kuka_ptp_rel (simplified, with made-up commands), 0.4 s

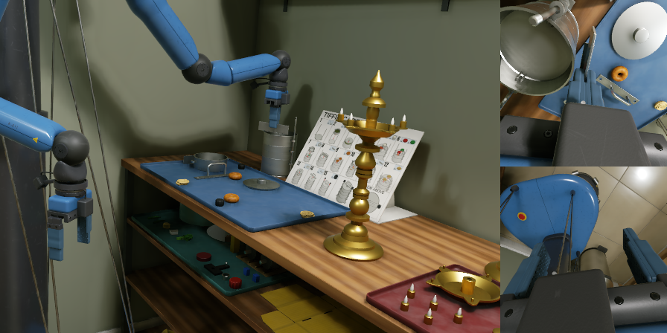R joints 0 -36 111 0 -74 0, 190 -216 842, 0 0 -100, 0 -100 0, 94. L joints 45 35 70 0 -104 -59, 472 604 1040, 0 -1 -100, -25 -97 1, 2. Torso joints 836. Base. Camera 785 -1124 1308, -21 95 -24, 97 24 8

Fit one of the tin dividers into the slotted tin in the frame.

L: PTP_REL {A1 2.94, A2 7.27, A3 -8.51, A4 -0.34, A5 1.46, A6 -18.49}
L: GRIP(0.0)
